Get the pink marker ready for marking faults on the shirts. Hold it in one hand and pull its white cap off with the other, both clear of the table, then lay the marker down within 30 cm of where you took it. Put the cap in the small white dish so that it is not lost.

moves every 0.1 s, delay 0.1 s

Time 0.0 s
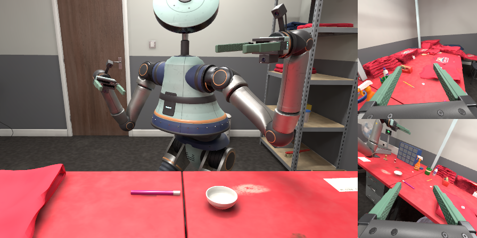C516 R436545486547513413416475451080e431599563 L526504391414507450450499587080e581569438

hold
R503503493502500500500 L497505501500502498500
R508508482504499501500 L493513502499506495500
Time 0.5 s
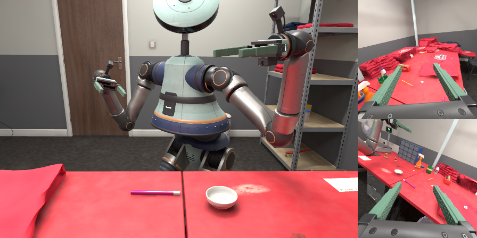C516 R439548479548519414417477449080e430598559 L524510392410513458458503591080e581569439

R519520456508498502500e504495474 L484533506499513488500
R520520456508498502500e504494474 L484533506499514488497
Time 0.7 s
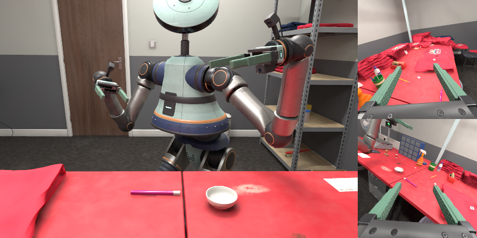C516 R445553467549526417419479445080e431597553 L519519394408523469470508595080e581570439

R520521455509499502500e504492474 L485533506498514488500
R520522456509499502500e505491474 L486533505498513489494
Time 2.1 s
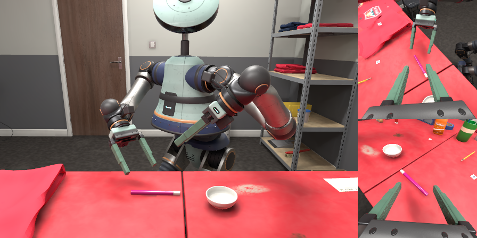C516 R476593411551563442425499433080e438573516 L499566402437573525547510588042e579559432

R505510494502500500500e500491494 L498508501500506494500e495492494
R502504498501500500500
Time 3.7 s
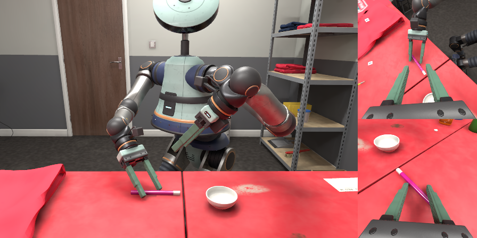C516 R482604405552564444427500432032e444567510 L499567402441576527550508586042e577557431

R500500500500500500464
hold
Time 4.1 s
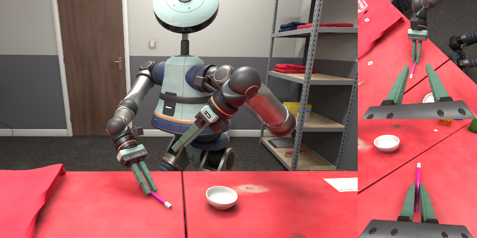C516 R482604405552564444427500432010e444567510 L499567402441576527550508586042e577557431

hold
L500500500500500500497
R500497500500499501500 L498502501500500500497
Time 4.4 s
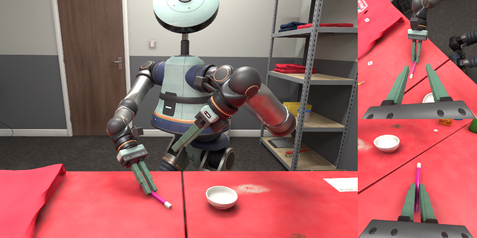C516 R482604405552564444427500432010e444567510 L499567402441576527550508586042e577557431

R500490501500498501500 L496506502
R498481503499496501500 L493510504
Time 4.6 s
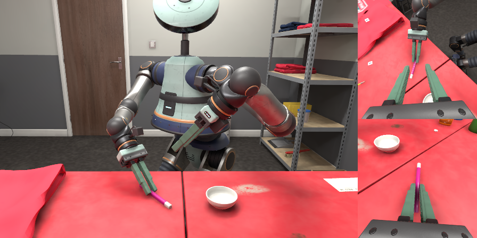C516 R482603405552564444428499431010e443566510 L498568402441576527550508586039e577558431

R495473506499493501500 L490513505500500500497
R491469510498491501500 L488514505
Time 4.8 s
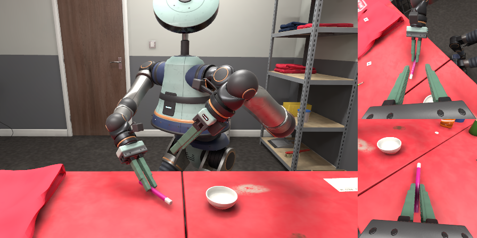C516 R482599406554564446430499429010e441564510 L497570403441576527550508586036e577559431

R487469514498490502500 L489514505
R483472517498490502500 L490513505
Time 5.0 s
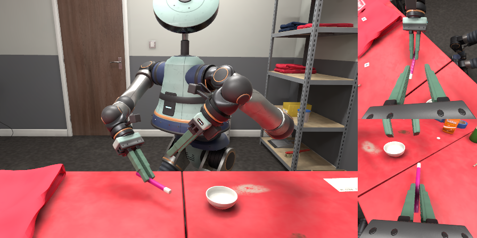C516 R479592409557564448435496424010e437562510 L494573404441576527550508586036e576561432

R482479518499489502500 L491511504500500500496
R485486515499490502500 L493509503
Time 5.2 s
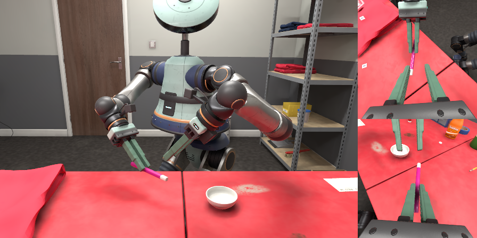C516 R475586413559564452441494419010e433561511 L492576405441576527550508586032e575562432

R490491511499493501500 L495506502
R495496506499495501500 L498503501
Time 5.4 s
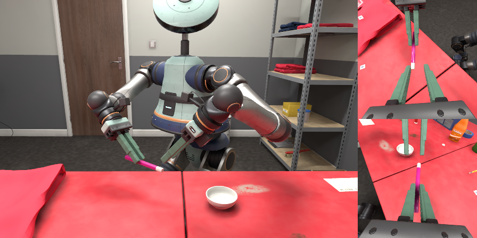C516 R472583416562565456448493415010e431560512 L490578406441576527550508586032e575563432

R498499502 L499501500
hold
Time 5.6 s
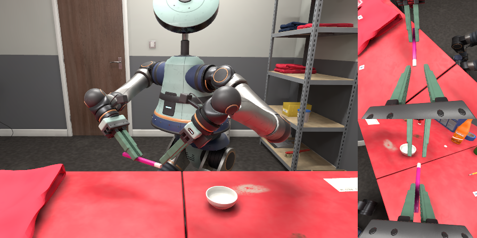C516 R471583417563565457450492414010e431559512 L490578406441576527550508586032e575563432

hold
L499501500500500500497
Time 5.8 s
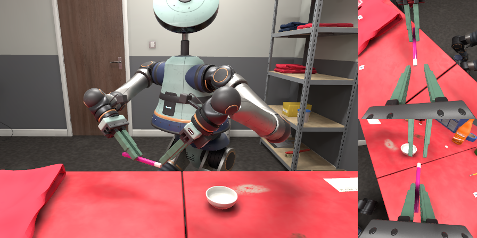C516 R471583417563565457450492414010e431559512 L490578406441576527550508586032e575563432

L493504501500501500500
L487508501
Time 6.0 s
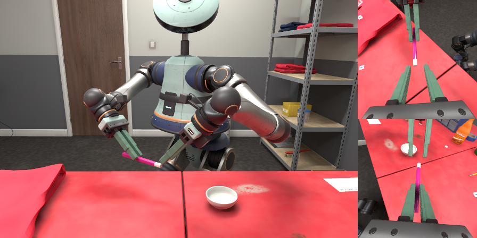C516 R471583417563565457450492414010e431559512 L489579406441576528551508586029e574564432

L487509502
L490508503500501500500
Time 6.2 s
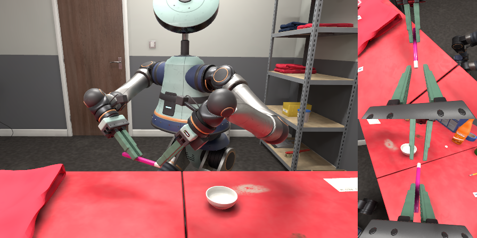C516 R471583417563565457450492414010e431559512 L486581407441576528551508586029e572565431

L494506502
L497503501500500500497
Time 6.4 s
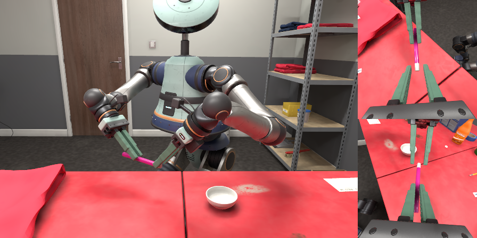C516 R471583417563565457450492414010e431559512 L484583407441576529552508585029e571566431

L499501501500500500497
hold
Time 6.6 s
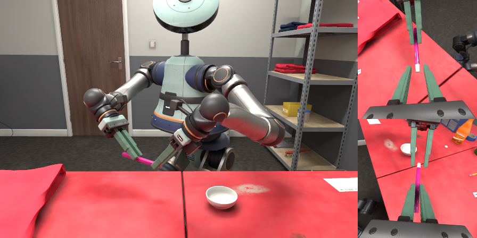C516 R471583417563565457450492414010e431559512 L484583407441576528552508585026e570566431

L500500500500500500474
hold
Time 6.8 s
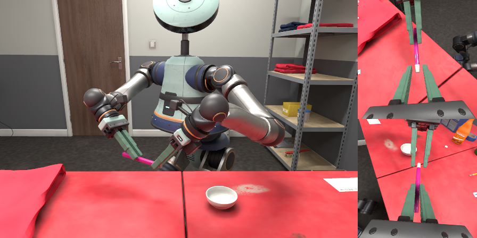C516 R471583417563565457450492414010e431559512 L484583407441576529552508585017e570566431

hold
hold
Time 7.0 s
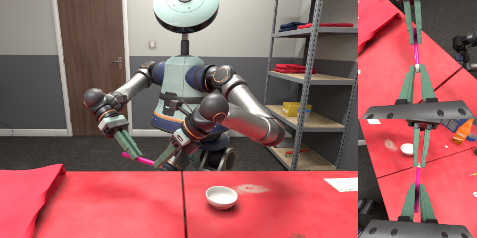C516 R471583417563565457450492414010e431559512 L484583407441576529552508585010e570566431

hold
L502500499
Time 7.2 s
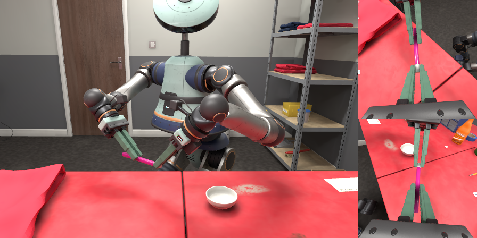C516 R471583417563565457450492414010e431559512 L484583407441576529552508585009e570566431

L503500498
L505500496
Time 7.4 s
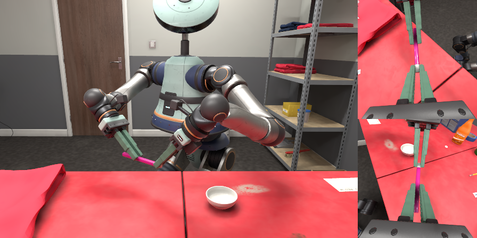C516 R472583416563565457450492414010e431559512 L484583407441575529552508585009e571566431

L508500494
L511500493
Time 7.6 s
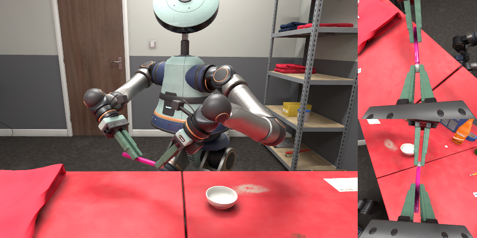C516 R471583417563565457450492414010e431559512 L486583406441576529552508585009e572565431

L514500492
L514500492
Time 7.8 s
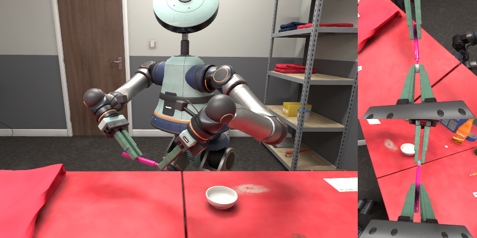C516 R471583417563565457450492414010e431559512 L489583404441576528552508585009e573564432

L511500494
L506500496
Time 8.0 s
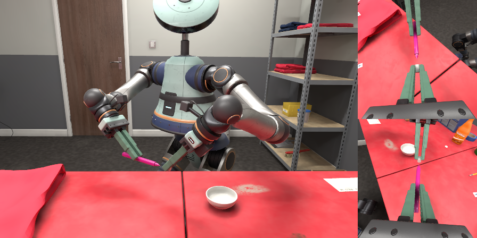C516 R471583417563565457450492414010e431559512 L492583403441576529552508585009e575563432

hold
L500500500
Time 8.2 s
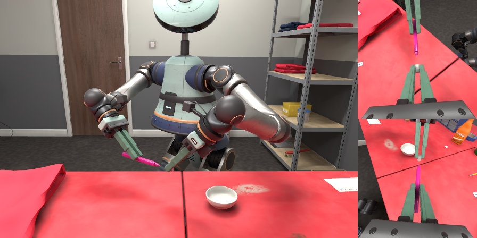C516 R471583417563565457450492414010e431559512 L492583402441576529552508585009e575563432

hold
L501500500500499500500
R503502497500502499500 L505499499500495500500
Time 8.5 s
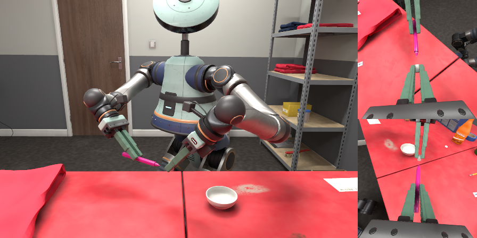C516 R471583417563565457450492414010e431559512 L492583402441576528552508585009e575563432

R506504494500503499500 L510499499501491499500
R509507491501504499500 L516499498501487499500e523496511
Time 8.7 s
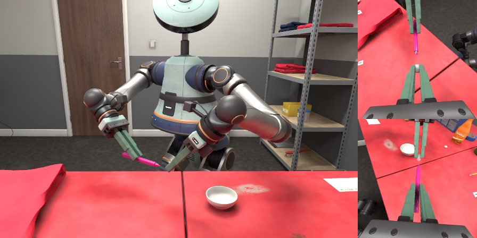C516 R473584415562564456448493415010e432560511 L494583402440576524545507589009e579562434

R511510489501505499500 L520499498501484499500e528495515
R512511490501506499500 L522500498502483499500
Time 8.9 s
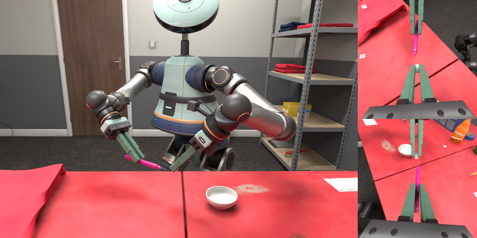C516 R474585414562564455445494416010e434560510 L498583402438576519537507593009e585561437

R510512490501506499500 L521501498502484499500
R509512490501505499500 L521503498501484499500
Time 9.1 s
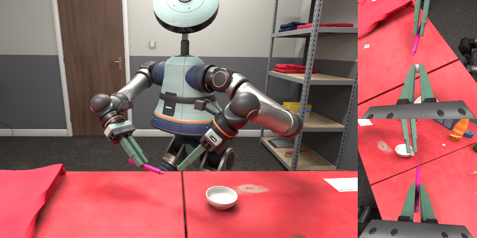C516 R477588411560564453442495419010e436561510 L503583401436576512525505597009e590561441

R509514491501505499500 L522504498501483499500
R508515492501506499500 L522504497502483499500
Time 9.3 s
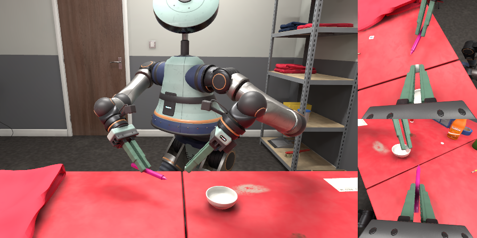C516 R479590409559564451439496421010e438561509 L508583401436577504512504599009e594564446

R506516493501506499500 L522505497502484498500
R505517494501505499500 L522507497501483498500
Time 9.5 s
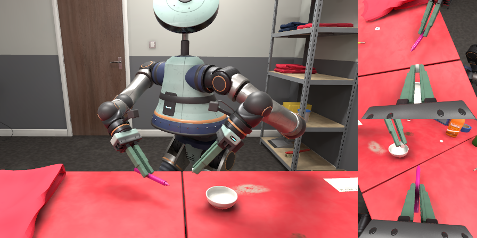C516 R481595407557564448434498425010e440562509 L514584400437577495496503600009e596567450

R504517495500505499500 L522508498501483499500
R503516496500505499500 L522509498502483499500
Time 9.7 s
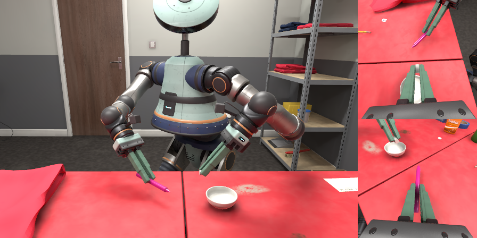C516 R482599406555564447432498427010e442564509 L519586399438578487482502598009e597571456

R501514497501505499500 L521509497502484499500
R500512499501504500500 L519508497501483499500
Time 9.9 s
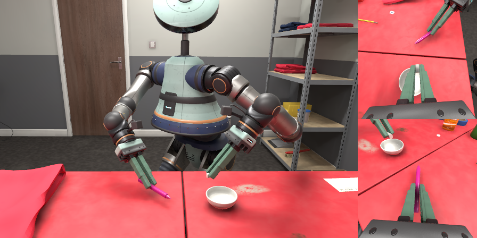C516 R482601406554564445430499429010e443565510 L523588399440578483473501596009e598574460

R500509500501503500500 L517507498501483499500
R500505500 L512506498501486499500
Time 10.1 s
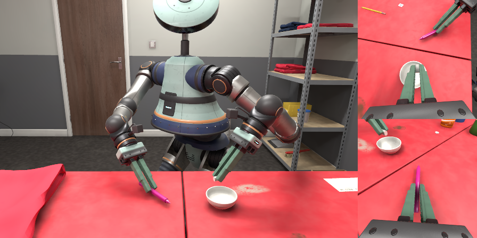C516 R482604406553564444428499431010e443566510 L527589398444579475460500592009e598576464

R500503499500501500500 L507504498501490499500
L503502499501494499500
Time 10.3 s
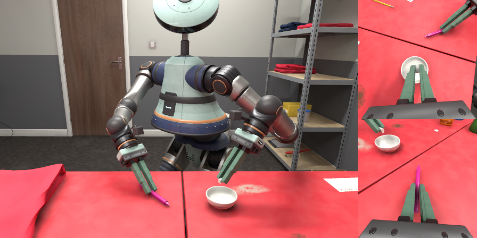C516 R482605405552564444427500432010e443566510 L529591398447580470450500587009e599577466

hold
hold
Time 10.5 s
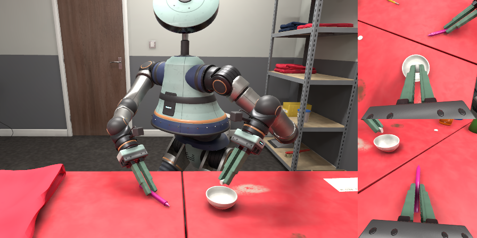C516 R482605405552564444427500432010e443566510 L530591398448580469448500586009e599577466

R500500500500500500518 L500500500
hold
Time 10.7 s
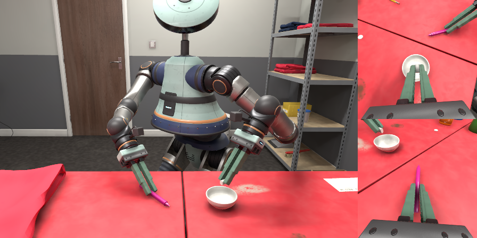C516 R482605405552564444427500432010e443566510 L530591398448580469448500586009e599577466

hold
hold
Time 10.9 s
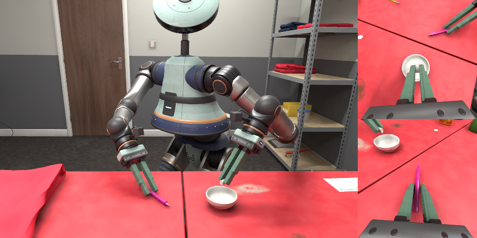C516 R482605405552564444427500432026e443566510 L530591398448580469448500586009e599577466

L500501500
R499495502 L499505499
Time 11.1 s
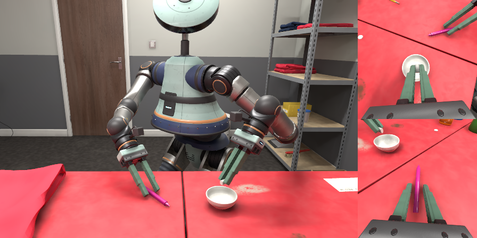C516 R482605405552564444427500432028e443566510 L530591398448580469448500586009e599577466

R497488504500500500508 L498510497
R494480506 L496515496
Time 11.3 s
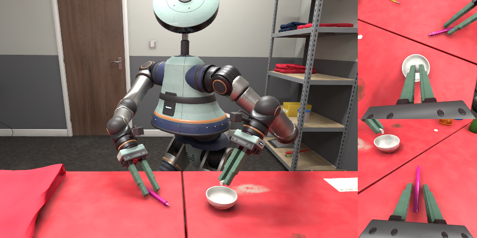C516 R482602406552564444427500432030e441567511 L529593397448580469448500586009e598577466

R492472509500500500520 L495517495
R487466514 L496516495
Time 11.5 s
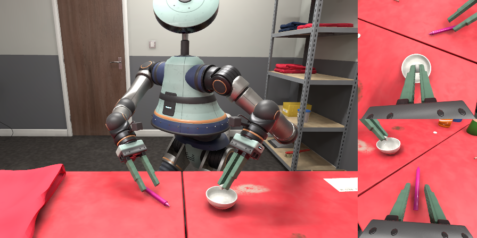C516 R481598407552564444427500432040e438566512 L528596396448580470449499586009e598578466

R483465519500499499520 L497514496
R483470519 L498510498
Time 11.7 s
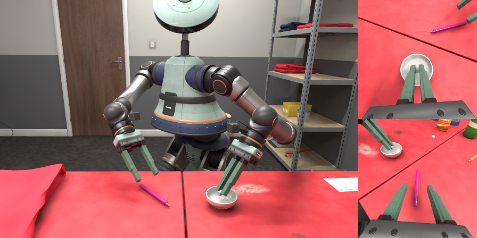C516 R476588412552564444427500432059e432566514 L527600395448580470449499586009e597579466

R486476516500500500521 L499507498
R490483513 L499505498
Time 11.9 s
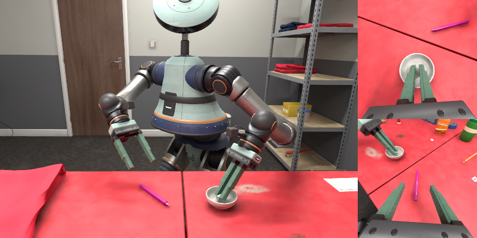C516 R473584415552564444427500432069e428565516 L527601395448580469449500586009e597579467

R492490509
R496496504e499502502
